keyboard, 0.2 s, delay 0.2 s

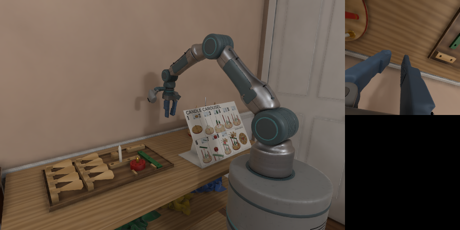R -33 323 1240, -7 99 9, -78 0 -62, 28. Base. Camera 507, 0 25 97, 100 0 0

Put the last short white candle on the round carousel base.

> a31 f3 s38 q3 l1
